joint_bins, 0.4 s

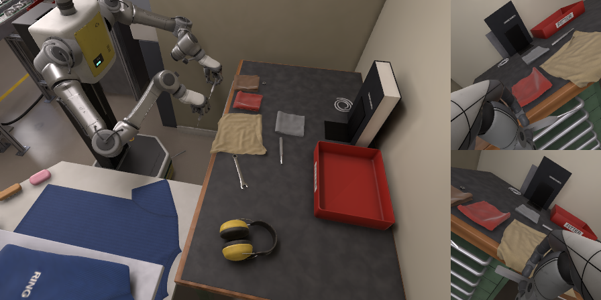R joints 40 41 -42 121 25 -89 65, 647 -153 985, 10 10 -99, 100 -1 10, 0, tips 17 37 122, 20 60 123, 7 48 69, -11 46 62. L joints 55 39 -59 115 28 -86 75, 660 68 984, 9 -6 -99, -99 6 -9, 0, tips 18 -40 123, 19 -61 124, 7 -48 69, -11 -47 60. Torso joints 751. Base. Camera 924 -1001 1820, -12 61 -78, 98 18 -1

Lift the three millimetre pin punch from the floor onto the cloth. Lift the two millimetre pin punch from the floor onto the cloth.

132 128 130 125 134 126 126 0 128 128 128 128 128 128 128 128 128 128 128 128 131 128 130 127 132 127 126 0 128 128 128 128 128 128 128 128 128 128 128 128 128 128 128 128
